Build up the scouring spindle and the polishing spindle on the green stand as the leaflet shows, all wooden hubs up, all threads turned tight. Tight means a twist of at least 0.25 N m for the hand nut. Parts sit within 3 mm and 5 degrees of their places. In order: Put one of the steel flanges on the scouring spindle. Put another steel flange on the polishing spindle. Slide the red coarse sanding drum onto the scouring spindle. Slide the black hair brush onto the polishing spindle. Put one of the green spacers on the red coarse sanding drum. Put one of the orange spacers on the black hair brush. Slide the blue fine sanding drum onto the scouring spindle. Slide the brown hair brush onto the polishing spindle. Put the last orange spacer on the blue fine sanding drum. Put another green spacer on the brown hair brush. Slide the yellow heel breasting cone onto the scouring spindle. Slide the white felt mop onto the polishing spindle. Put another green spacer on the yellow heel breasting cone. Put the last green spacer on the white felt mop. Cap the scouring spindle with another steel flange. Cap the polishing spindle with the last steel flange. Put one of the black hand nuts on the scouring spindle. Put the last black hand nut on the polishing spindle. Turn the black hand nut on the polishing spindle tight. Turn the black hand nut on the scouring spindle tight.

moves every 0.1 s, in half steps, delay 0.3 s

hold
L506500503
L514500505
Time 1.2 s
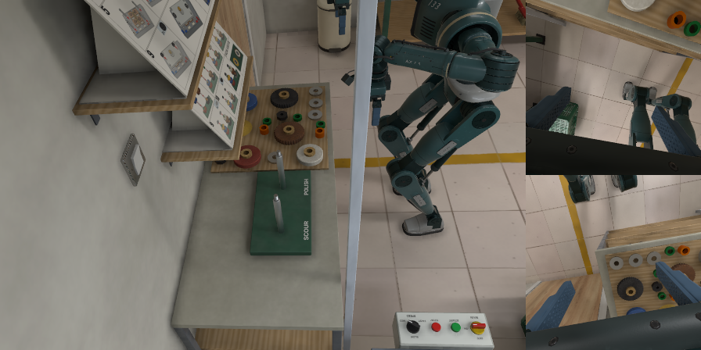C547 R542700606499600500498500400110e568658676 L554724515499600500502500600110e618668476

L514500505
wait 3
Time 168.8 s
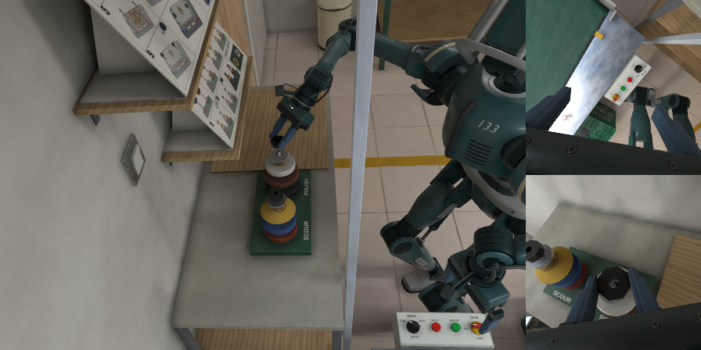C547 R479720485438571466452500588040e545690571 L573724354499600500470500595110e646669336

R500502498
R500506496
R500510496
R500512498
R500512500
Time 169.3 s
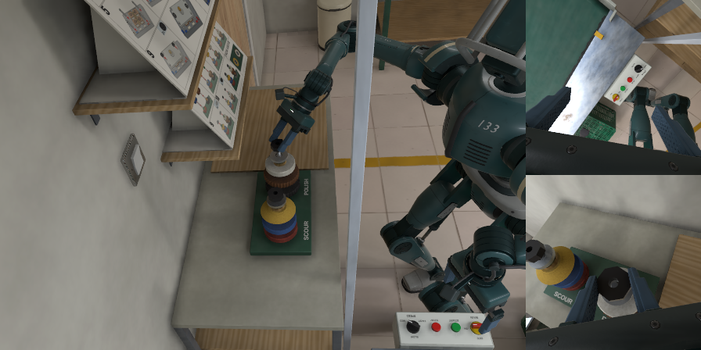C547 R479721484438571466452500587040e545691570 L573724354499600500470500595110e646669336

R500512500
R500512500
R500510500500500500536
R500506500
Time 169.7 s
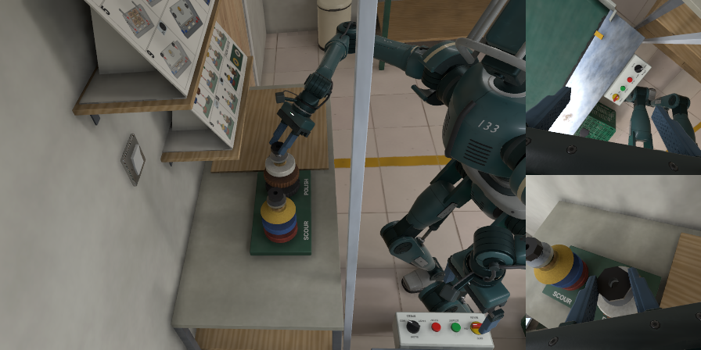C547 R479723483438571466452500587040e544691570 L573724354499600500470500595110e646669336

R500502500500500500500
hold
hold
hold
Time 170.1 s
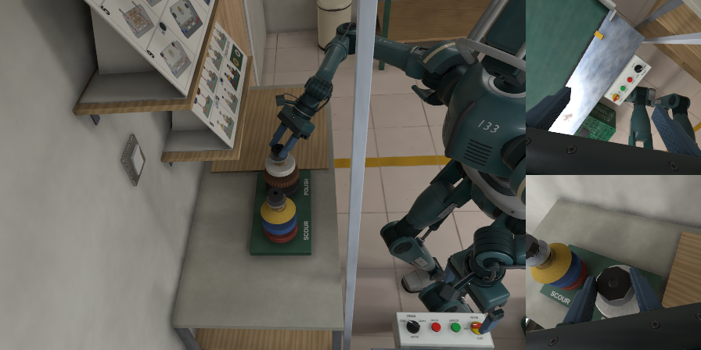C547 R479725483438571466452500587049e544692570 L573724354499600500470500595110e646669336

hold
hold
R502500502
R506500503 B502499501
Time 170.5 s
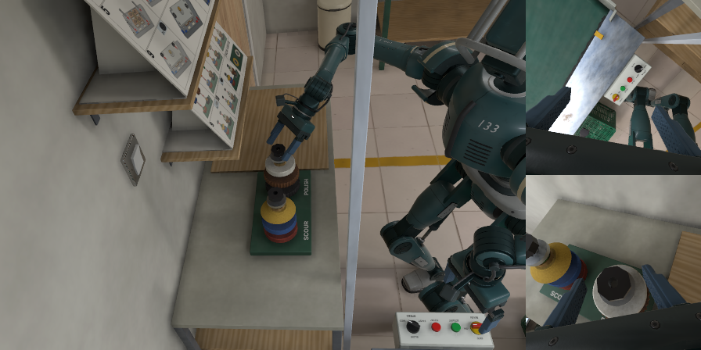C547 R479725483438571466451500587076e544692570 L573724354499600500470500595110e646669336

R512500503500502500500 B505497503
R516500505 B507496505
R519502508500502500500 B508495506
R525500508500504500500 B510493507
R527500508 B511492508
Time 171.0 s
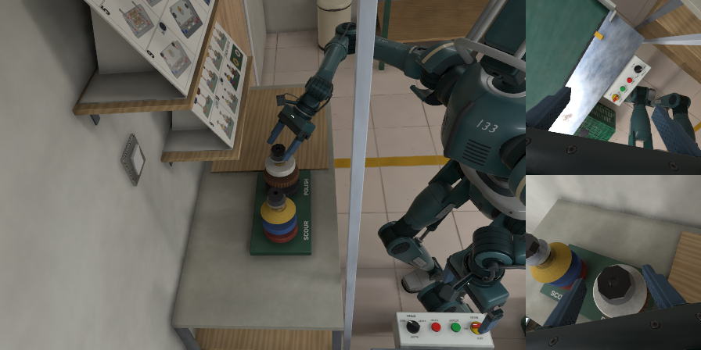C547 R479725483438571466451500587076e544692571 L572724354499600500470500595110e646669336

R527502510500504500500 B512492508
R531500509 B513493508
R531500509500502500500 B513493509
R527500510500504500500 B512492509
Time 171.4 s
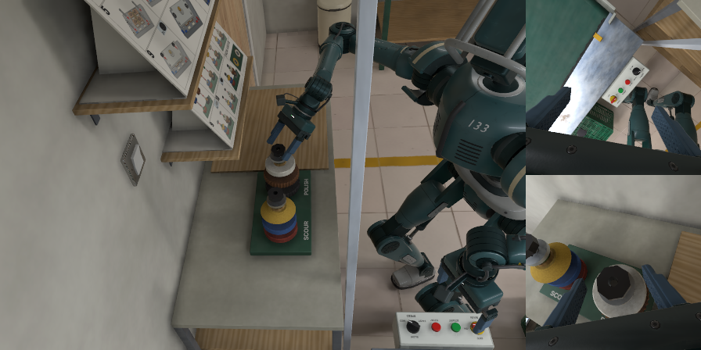C547 R479726484438571466452500588076e537693574 L569724355499600500467500594110e643669338

R527500508 B511492508
R525500508500502500500 B510494507
R520500506502502498500 B508495506
R516500503502502498500 B506496504
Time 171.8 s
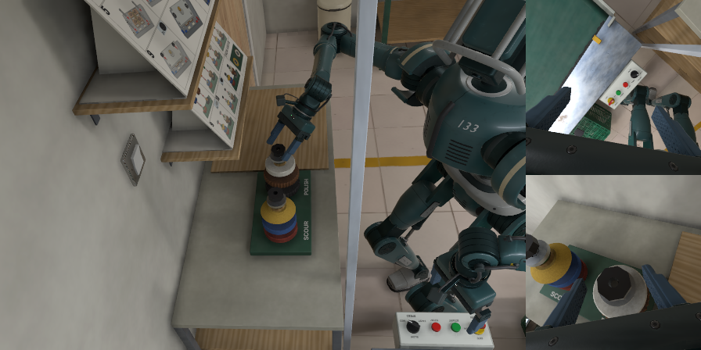C547 R479725483438570465452500587076e533693575 L567724355499600500465500594110e641669340

R512500503500502500500 B505497503
R506500503
hold
hold
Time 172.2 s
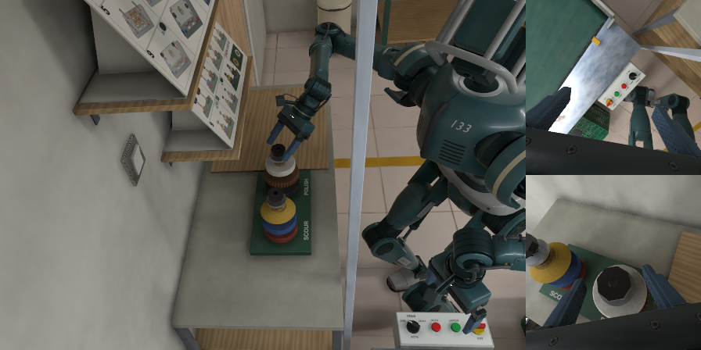C547 R479725483438571466452500587076e528693576 L564724355499600500464500593110e639669341

hold
hold
R500502500502494496500
R502502500505488490500
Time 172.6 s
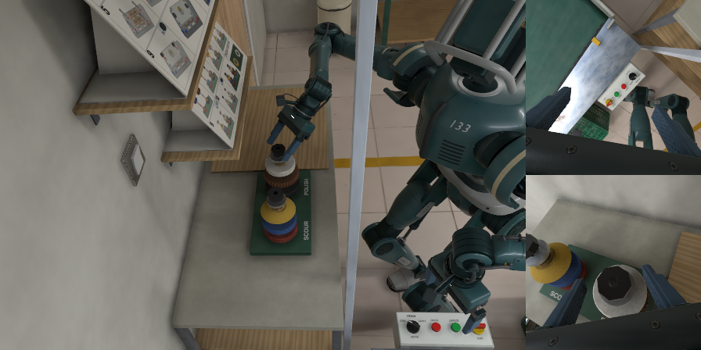C547 R479725483438571466452500587076e527693576 L564724355499600500463500593110e639669341

R500502500507482487500
R500502500512476483500
R502502498514474481500
R502502498514474481497
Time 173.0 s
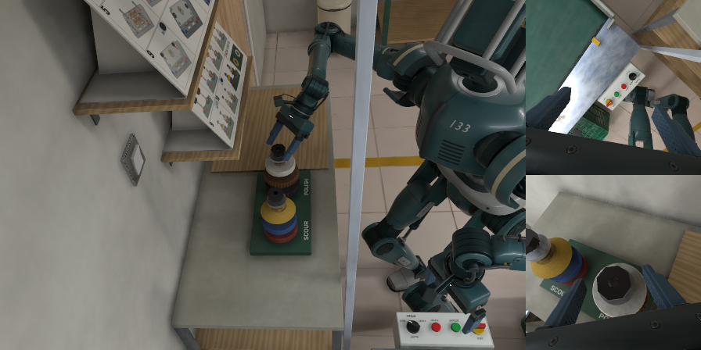C547 R479726483444574464446500584076e527693576 L564724355499600500463500593110e639669341

R502504498516474483500
R502504500516474483500
R504502500516472483497
R504500500517472485495
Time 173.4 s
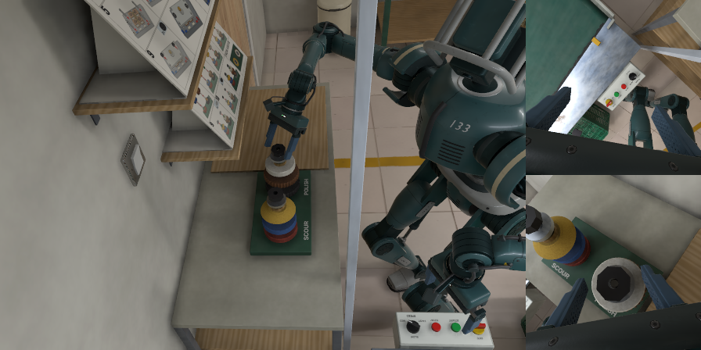C547 R479726483462585463431500572073e525691574 L564724355499600500463500593110e639669341

R502502500519474488500
R502502500519474488496
R502502502521474488500
R502502502521474490496
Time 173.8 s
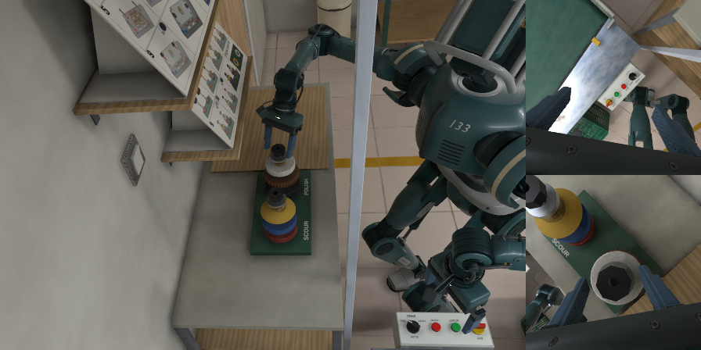C547 R480727483479593469417500556068e521690569 L564724355499600500463500593110e639669341

R502502502521474490500
R502502502521474492496e481484466
R500502502521474494500
R500500504521476494500
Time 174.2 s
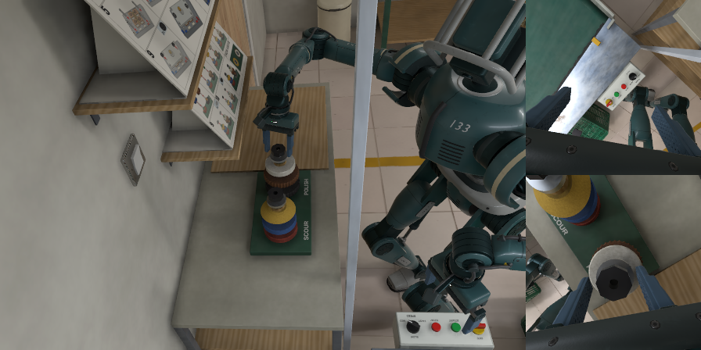C547 R480727484492598481408500539060e516688562 L564724355499600500463500593110e639669341

R500500502518480496500
R500500500512480497500
R502500500506452499500
R500500502500420500497
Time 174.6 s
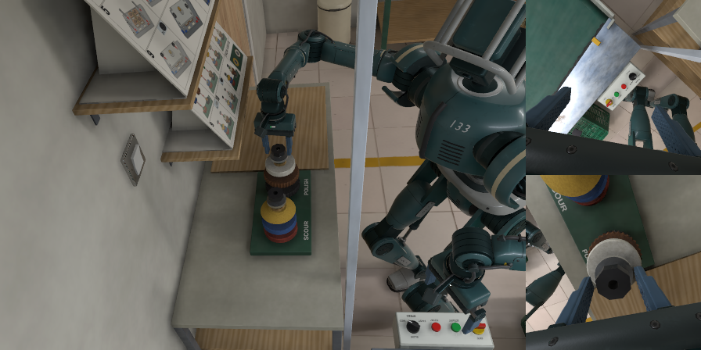C547 R480728484499600496402500521056e512686555 L564724355499600500463500593110e639669341

R500500502498404500500
R500500500498402500500
R500502500500402500500e500498500
R500500500500400500500
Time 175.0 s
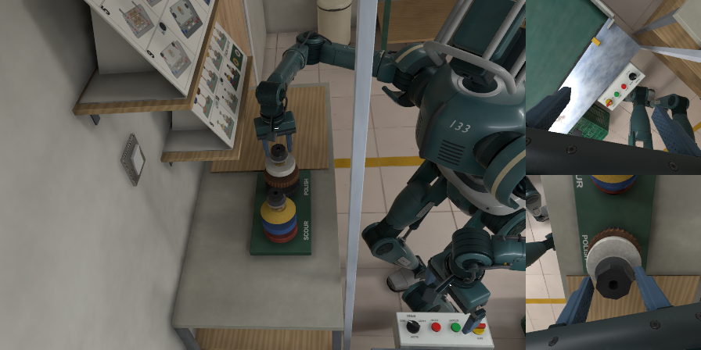C547 R480728484500600500403500477053e511685552 L564724355499600500463500593110e639669341

R500500498498400500500
R500500500498402500500
R500500500498402500500
R500500500500402500500
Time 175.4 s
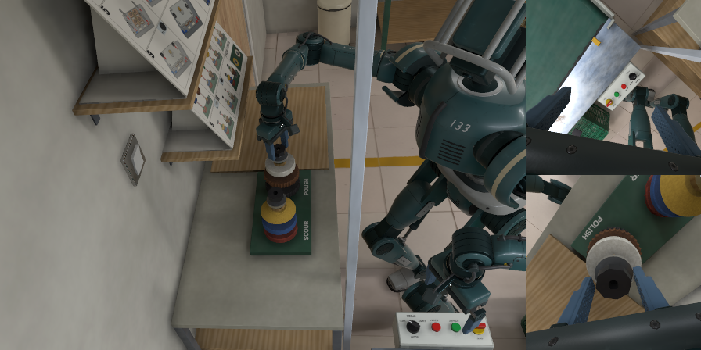C547 R481728484500600500445500417053e511686552 L564724355499600500463500593110e639669341

R500500500500402500500
R500500500500400500500e500500500
R500500500500400500500
R500500500500408500500
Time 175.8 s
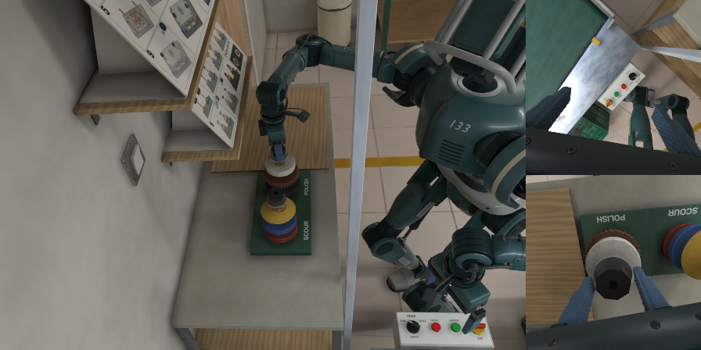C547 R481728484500600500515500401053e511687552 L564724355499600500463500593110e639669341

R500500500500444498500
R500500500500480498500
hold
hold
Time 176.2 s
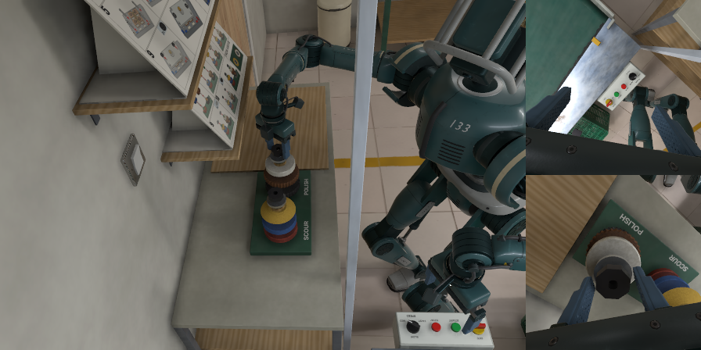C547 R480728484500600500575500434053e510688552 L564724355499600500463500593110e639669341

R500502500
R498502502500500502460
R498500502500500502460
R500500500500508500460
R500500500500544500490
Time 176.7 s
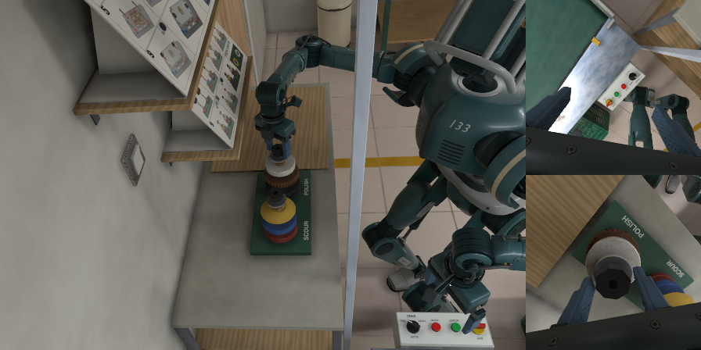C547 R480728484500600500577500437053e510688551 L564724355499600500463500593110e639669341

R500500500500582500490e502492502
R500500500500600500490
R500500500500602500500
R500500500502602500500
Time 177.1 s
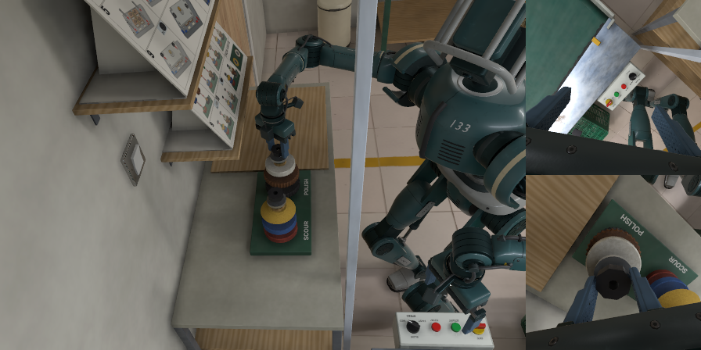C547 R480728484500600500568500427043e510688552 L564724355499600500463500593110e639669341

R500500500502602500500
R500500500502602500500
R500498500502602500500e500490498
R500498500502602500500
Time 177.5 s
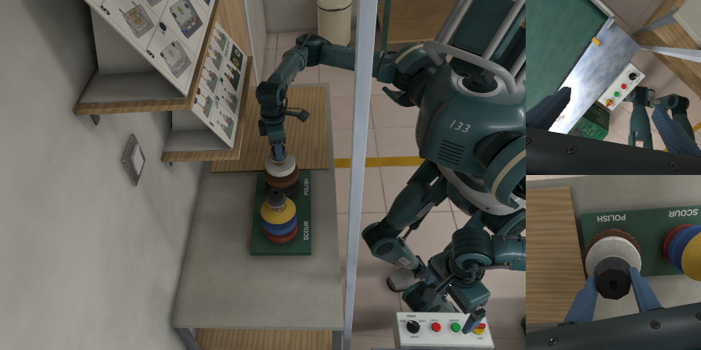C547 R480728484500600500499500400043e511687552 L564724355499600500463500593110e639669341

R500498500502602500500
R500498500502600500500
R500498500502602498500
R500498500502602498500
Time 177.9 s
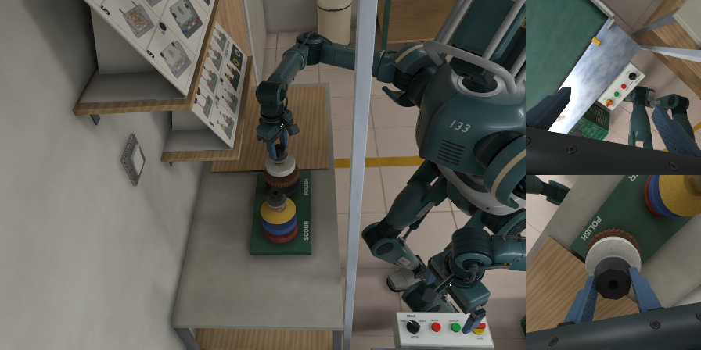C547 R480728484500600499429499429043e511686552 L564724355499600500463500593110e639669341

R500498500502602498500e500490498
R500498500502602498500
R500498500502594498510
R500498500502558498500
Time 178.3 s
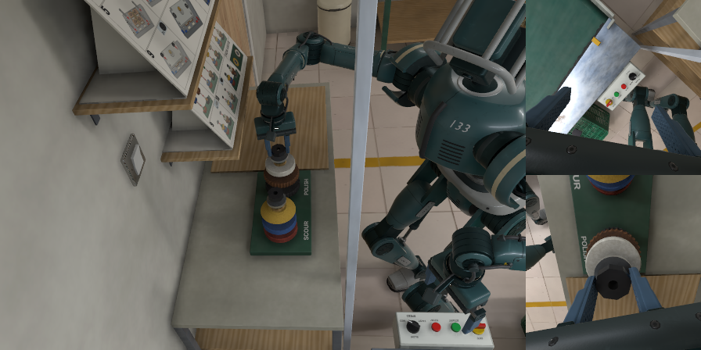C547 R480728484499600499400499498043e511686553 L564724355499600500463500593110e639669341

R500498500500514498500
R500500500500460500500
R500502502500418500500
R500502500500400500500
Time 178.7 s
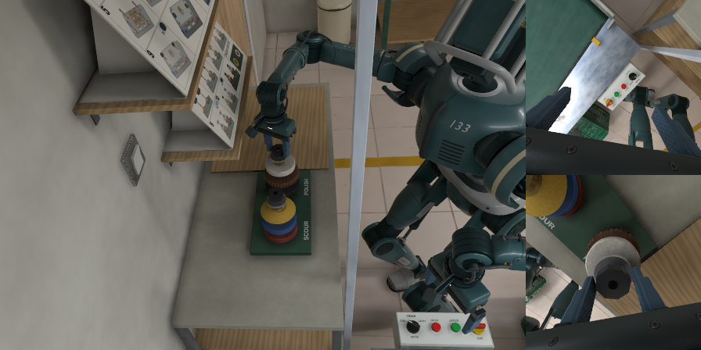C547 R480728484500600500418500557052e511685552 L564724355499600500463500593110e639669341

R500500500500398498500e500500500
R500500500500398498500
R500500500498396500500
R500500500498396500500
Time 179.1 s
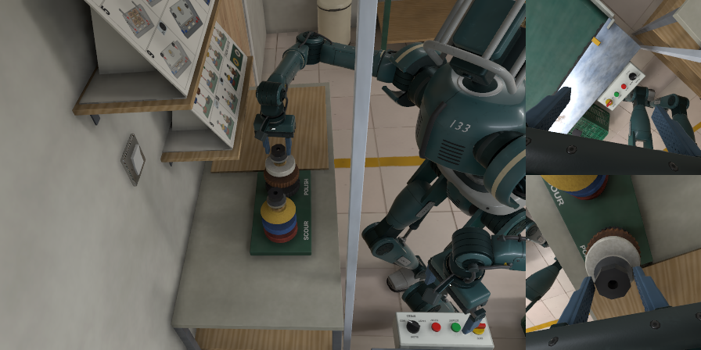C547 R480728484500600500401500512053e511686552 L564724355499600500463500593110e639669341

R500500500500398500500
R500500500500398500500e500500500
R500500500498396500500
R500500500498398500500
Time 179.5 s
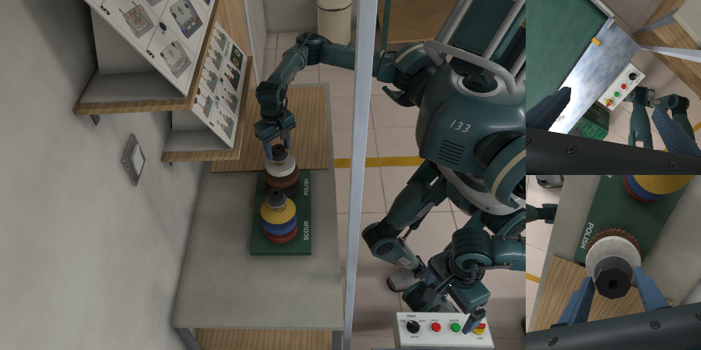C547 R480728484500600500421500438053e511686552 L564724355499600500463500593110e639669341

R500500500500398500500
R500500500500396500500
R500500500500396500500e498498496
R500500500500398500500
